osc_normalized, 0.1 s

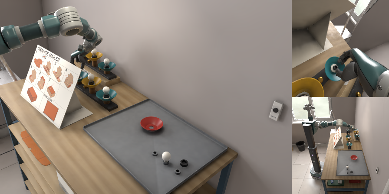R 332 -587 124, 0 1 -100, 76 65 0, 22, tips 16 33 122, 23 70 125, 6 70 124, -10 40 65, -22 39 58. Base. Camera -1075 -285 787, 76 -40 -52, -45 -89 3

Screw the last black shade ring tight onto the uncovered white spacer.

[-0.124, -0.036, 0.074, 0.000, -0.001, 0.149, 0.10, 0.000, 0.000, 0.000, 0.000, 0.000, 0.000, 0.000, 0.000, 0.000, 0.000, 0.000, 0.000, 0.000, 0.000, 0.000, 0.000, 0.000, 0.000]
